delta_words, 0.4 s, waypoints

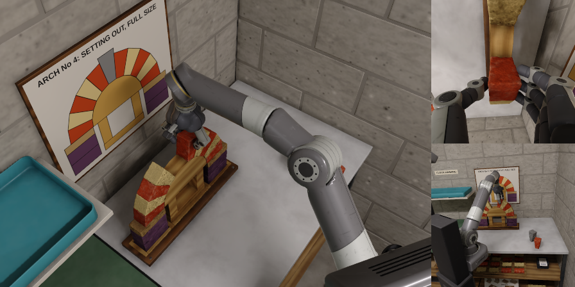R -92 1041 883, -2 99 15, -80 -10 60, 47, tips 0 -36 175, 30 34 178, 0 34 178, -30 34 178. Base. Camera 1376, 0 77 64, 100 1 0

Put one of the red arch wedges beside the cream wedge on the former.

R up 1 near 1 open 9t500496500i500505500m500505500r500505500 B500500500
